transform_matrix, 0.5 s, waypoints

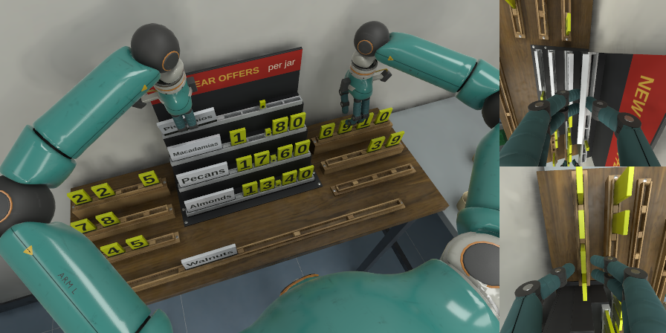R 565 -302 132, -1 -1 -100, -100 1 1, 23, tips 0 -21 145, 12 19 147, -12 20 147. L 569 128 273, 27 -6 -96, 96 -1 27, 3, tips 0 10 145, 12 -9 147, -12 -10 146. Base. Camera 56 124 803, 54 -14 -83, -31 -95 -4
right matrix: -0.007 -1.000 -0.009 0.565 -1.000 0.007 -0.011 -0.302 0.011 0.009 -1.000 0.132; gripper: 0.023; thumb: 0.000 -0.021 0.145; index: 0.012 0.019 0.147; middle: -0.012 0.020 0.147
left matrix: 0.024 0.963 0.270 0.569 0.998 -0.008 -0.062 0.128 -0.057 0.271 -0.961 0.273; gripper: 0.003; thumb: 0.000 0.010 0.145; index: 0.012 -0.009 0.147; middle: -0.012 -0.010 0.146
base: 0.000 0.000 0.000

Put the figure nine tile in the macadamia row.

right matrix: 0.002 -1.000 -0.010 0.564 -1.000 -0.002 -0.003 -0.302 0.003 0.010 -1.000 0.105; gripper: 0.005; thumb: 0.000 -0.011 0.145; index: 0.012 0.010 0.147; middle: -0.012 0.011 0.147
left matrix: -0.009 0.964 0.265 0.594 1.000 0.017 -0.026 0.127 -0.030 0.265 -0.964 0.256; gripper: 0.000; thumb: 0.000 -0.004 0.138; index: 0.012 0.003 0.141; middle: -0.012 0.000 0.142
